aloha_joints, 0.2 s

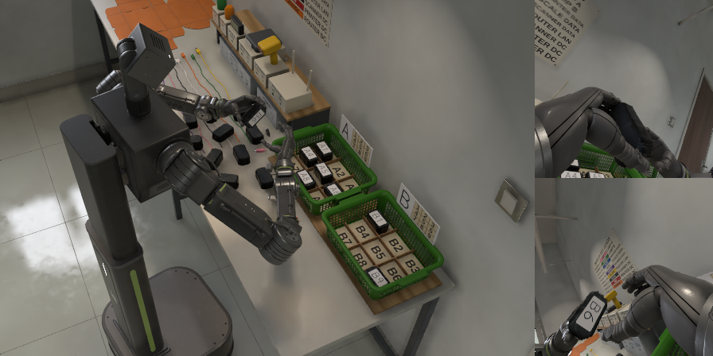R joints 38 53 -71 108 48 31 72, 467 -53 1056, 0 100 0, 87 0 49, 66, tips 13 0 105, 17 78 106, 4 79 105, -10 79 102, -24 80 90. L joints 29 52 -59 112 39 25 77, 458 50 1072, 0 -100 0, -86 0 -51, 81, tips 13 10 103, 17 -84 104, 3 -85 105, -10 -84 102, -23 -75 92. Torso joints 782. Base. Camera -399 -1187 2370, 41 55 -73, 81 -59 1
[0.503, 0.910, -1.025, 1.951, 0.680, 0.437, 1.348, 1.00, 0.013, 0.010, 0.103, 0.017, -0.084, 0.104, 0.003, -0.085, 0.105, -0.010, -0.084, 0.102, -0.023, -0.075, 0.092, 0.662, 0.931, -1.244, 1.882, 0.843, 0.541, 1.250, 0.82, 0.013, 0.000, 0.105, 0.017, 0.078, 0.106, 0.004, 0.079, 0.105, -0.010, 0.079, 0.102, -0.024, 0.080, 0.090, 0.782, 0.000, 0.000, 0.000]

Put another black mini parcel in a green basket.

[0.513, 0.870, -1.040, 1.900, 0.612, 0.516, 1.304, 0.83, 0.013, -0.012, 0.107, 0.018, -0.071, 0.106, 0.003, -0.076, 0.106, -0.010, -0.082, 0.102, -0.023, -0.076, 0.091, 0.647, 0.949, -1.218, 1.937, 0.927, 0.439, 1.264, 0.82, 0.013, 0.000, 0.105, 0.017, 0.078, 0.105, 0.004, 0.079, 0.105, -0.010, 0.079, 0.102, -0.024, 0.080, 0.089, 0.782, 0.000, 0.000, 0.000]
